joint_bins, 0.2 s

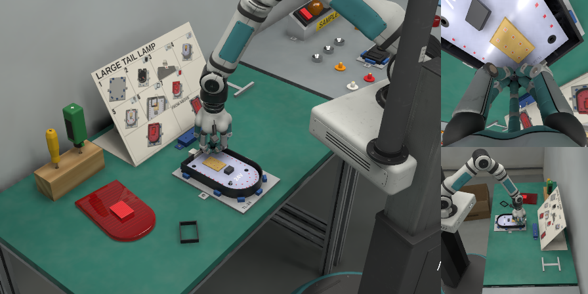R joints -38 48 107 -11 23 42, 468 297 50, 7 -4 -100, 99 10 7, 17, tips 0 -17 146, 16 -5 146, 9 12 146, -10 13 146, -16 -5 146. Torso joints 780. Base. Camera -697 1049 1140, 65 -44 -62, -55 -84 2

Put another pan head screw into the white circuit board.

132 122 126 133 136 120 36 128 126 128 130 127 128 129 129 128 127 130 128 126 127 128 128 128 128 128
